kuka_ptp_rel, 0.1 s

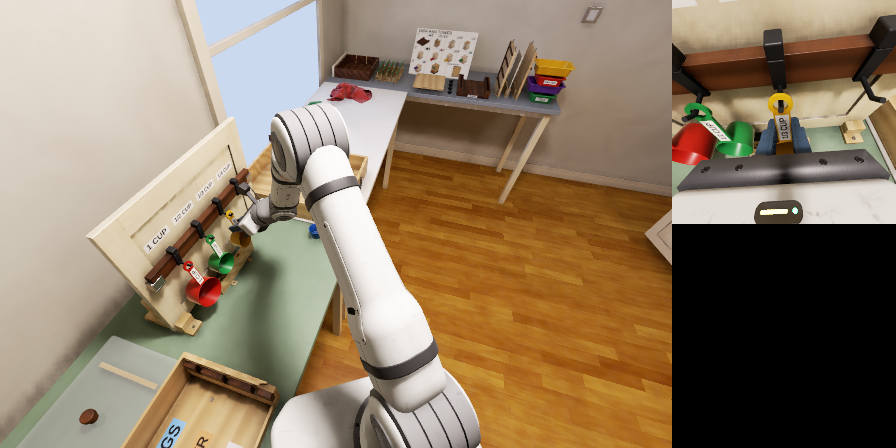R joints -13 49 101 108 36 38, 686 276 175, 42 67 -61, 84 -53 -1, 19. Torso joints 606. Base. Camera 2 130 838, 67 -17 -72, -24 -97 0

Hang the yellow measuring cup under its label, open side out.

PTP_REL {A1 -0.05, A2 0.70, A3 0.16, A4 3.07, A5 1.58, A6 -2.56}
GRIP(13.1)
